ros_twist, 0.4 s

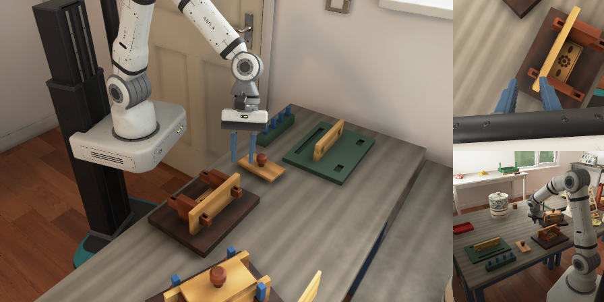R 515 -208 155, 10 -41 -91, -97 -25 0, 33. Base. Camera 739 -939 723, -28 76 -58, 94 34 0

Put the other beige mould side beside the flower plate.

twist: {linear: {x: 0.096, y: 0.142, z: 0.016}, angular: {x: 0.01, y: 0.01, z: 1.17}}
gripper: {position: 0.033}
cmd_vel: {linear: {x: 0.000, y: 0.000}, angular: {z: 0.000}}
